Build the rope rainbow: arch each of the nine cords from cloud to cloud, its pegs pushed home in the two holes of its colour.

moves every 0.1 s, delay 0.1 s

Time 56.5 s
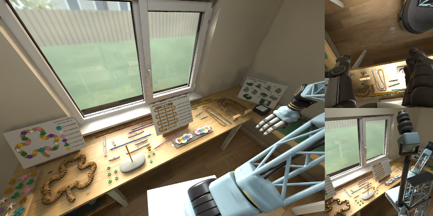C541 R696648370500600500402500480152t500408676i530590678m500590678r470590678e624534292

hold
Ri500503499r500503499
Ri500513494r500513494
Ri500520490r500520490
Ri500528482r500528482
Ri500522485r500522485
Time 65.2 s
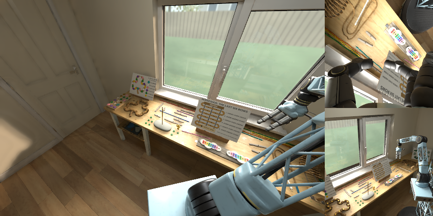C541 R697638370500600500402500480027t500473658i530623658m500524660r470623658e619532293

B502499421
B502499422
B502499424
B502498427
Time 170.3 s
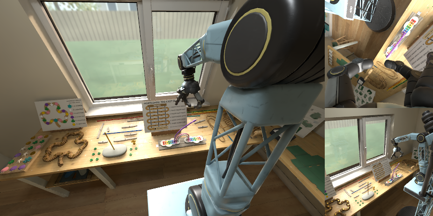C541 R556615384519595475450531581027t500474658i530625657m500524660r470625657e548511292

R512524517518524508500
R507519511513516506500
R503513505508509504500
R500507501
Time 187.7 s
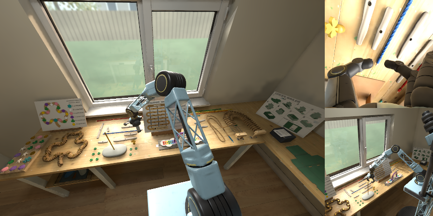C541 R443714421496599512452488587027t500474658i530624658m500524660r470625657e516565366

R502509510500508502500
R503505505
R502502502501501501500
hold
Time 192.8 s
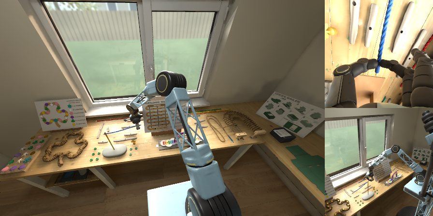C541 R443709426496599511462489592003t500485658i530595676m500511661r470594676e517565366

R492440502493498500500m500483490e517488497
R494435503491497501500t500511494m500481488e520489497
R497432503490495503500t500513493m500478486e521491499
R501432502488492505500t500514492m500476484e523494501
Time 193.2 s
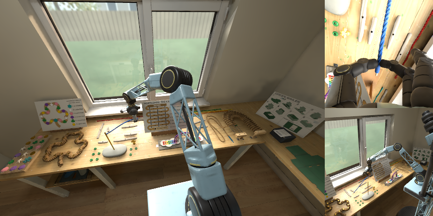C541 R440684427496600502459496591002t500485658i530594676m500511661r470594676e523559364

R505433502487488506500t500515491m500474482e524498504
R510435501486484507500t500516490m500473481e524504508
R516438499485479508500e522509511
R524445497483474508500e518515514
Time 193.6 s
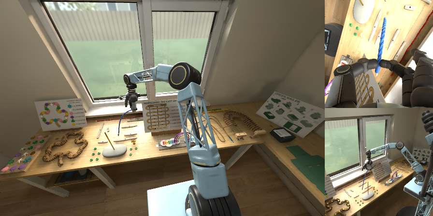C541 R441656427489598484445507583001t500486658i530594676m500511661r470594676e533557365

R530455494483470507500e513520517
R533468492483467506500
R536480490484465505500
R537490488485464503500
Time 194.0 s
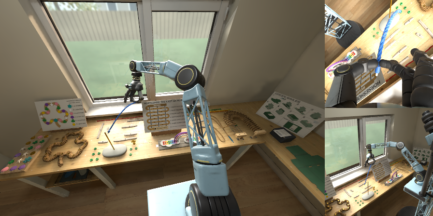C541 R455635423493589456411515544001t500486658i530594676m500511661r470594676e540565372

R539498487487463502500
R538504486488463501500
R535508486490466499500
R533510487492468498500e488490493
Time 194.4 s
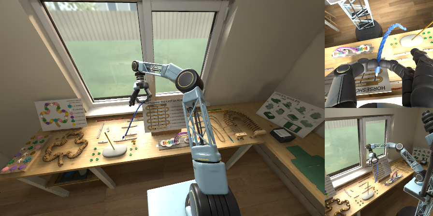C541 R470633418514582444401515497001t500486658i530594676m500511661r470594676e541569374

R535513486492466497500t500516489e486480485
R538515483492463497500e494480486
R540520482492462497500e495475482
R542522482493461496500e488464471
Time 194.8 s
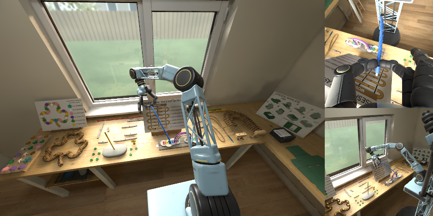C541 R486639412543575449415514448001t500486658i530594676m500511661r470594676e539563370

R541523480495461495500e489462467
R541524480496461495500e501468472
R542527481496462495500
R541528480496462495500t500517489
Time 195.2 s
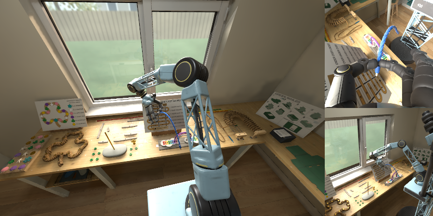C541 R504648405569568475457511410001t500486658i530594676m500510661r470594676e537549359

R539531478496463495500m500473481
R539534479497463494500
R537539480498465493500e508490490
R533544480499468491500e502502503
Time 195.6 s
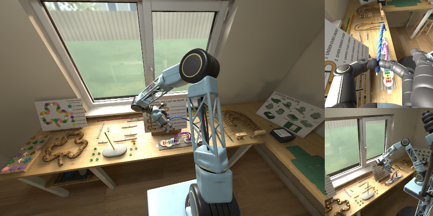C541 R521661398579561513511507401001t500485659i530594676m500510661r470594676e542540350

R524546482500475489500e489518518
R514545486502484487500e475533531
R507543489504490486500e465545537
R502538492506495485500m500474482e459551537
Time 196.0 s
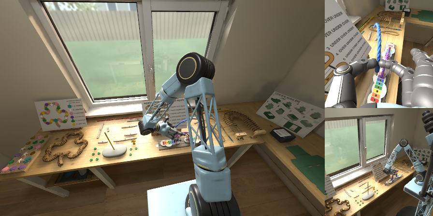C541 R532679392577548541546502411001t500485659i530594676m500510661r470594676e537547357

R499532494507498485500t500516490i500501499m500477485r500501500e456556533
R496530495508500485500t500514491i500504498m500480488r500504499e456559528
R496530495508501484500t500511493i500507497m500484491r500506498
R496529495509501484500t500509494i500509496m500487493r500508496
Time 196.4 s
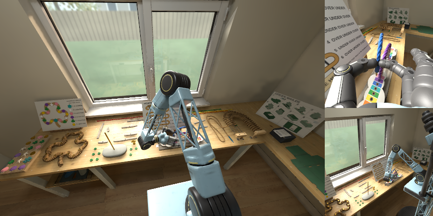C541 R532693389583526548550500413001t500485660i530595676m500510661r470596675e520570371

R496525496508501487500t500507496i500510495m500491496r500509495
R498518497505501491500t500506496i500510494m500493496r500511494e471534503
R499509499i500509495m500492496r500509494e481518498
R499503499501500499500t500507496i500504497r500504497
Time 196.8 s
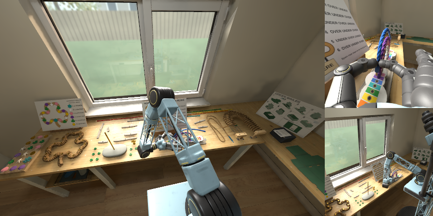C541 R531703387587505548548500412002t500485660i530606670m500510661r470606670e504591375

R501501500500500500500i500499500m500491495r500499500
R501500500t500508495i500498501m500490494r500497502
Ri500496503m500489494r500496503
Ri500495503r500495503
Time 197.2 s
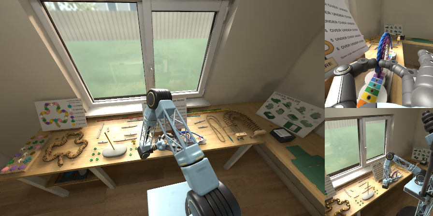C541 R531704387587503548548500412002t500485660i530609668m500510661r470609669e502592375

Rt500509494i500493504m500488493r500494503
Rt500510494m500487493r500494503
Ri500494503m500486492r500495503
Ri500494503r500495503
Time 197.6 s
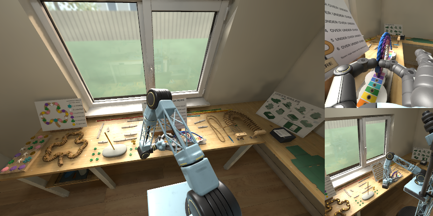C541 R531704387587503548548500412002t500485660i530603672m500510661r470603672e502592375

Ri500494503r500495503
Ri500496502r500495502
Ri500497501
Ri500498501
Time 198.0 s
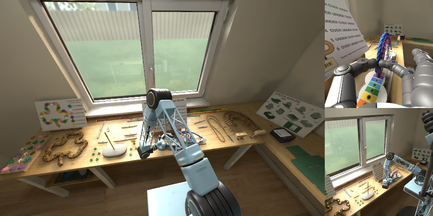C541 R531704387587503548548500412002t500485660i530597675m500510661r470597675e502592375

hold
hold
Rr500499501
Ri500499500
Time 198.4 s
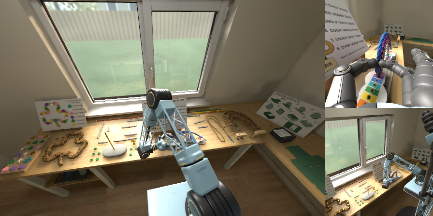C541 R531704387587503548548500412002t500485660i530595676m500510661r470595676e502592375

hold
hold
hold
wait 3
R497505498e486502494
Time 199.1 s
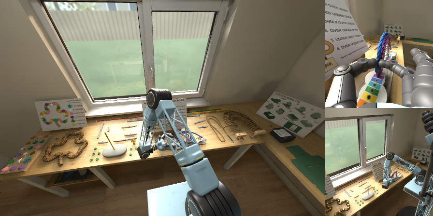C541 R531704387587503548548500412002t500485660i530594676m500510661r470594677e502592375

R494510496e475504489
R495509497t500511493m500484491e476504489
R501506500m500485491e486501493
R505505502e490500495
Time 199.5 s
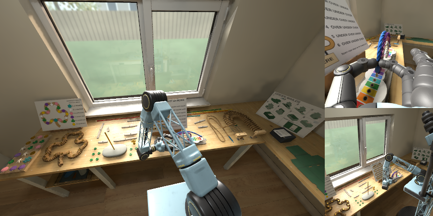C541 R529707386587503549549500413002t500485660i530594676m500510661r470594677e495594372

R504505502e491500495
R502504501e490500494
R502503501e489500493
R502502501e490498493
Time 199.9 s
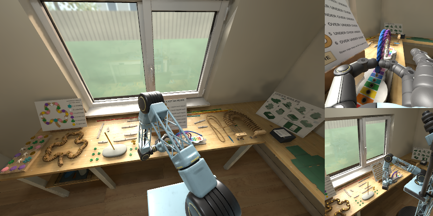C541 R531709387587503548548500412002t500485660i530594676m500510661r470594677e490594369

R501502501e490499493
R501503500e493501496
R500504500
hold
